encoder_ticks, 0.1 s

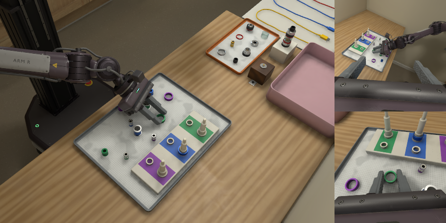R joints 35 33 -64 85 -3 -39 -118, 641 -96 21, 77 17 -62, 22 -98 0, 28. L joints 71 64 -59 90 -65 45 -124, 535 185 316, 7 -89 -45, -96 -18 21, 110. Torso joints 812. Camera 952 -529 790, -32 49 -81, 81 59 4
2444,2428,1321,3020,2017,1603,708,28,2851,2771,1371,3068,1304,2555,638,110,812

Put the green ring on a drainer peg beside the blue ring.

2450,2431,1333,3031,1996,1590,716,24,2851,2771,1371,3068,1304,2555,638,110,812
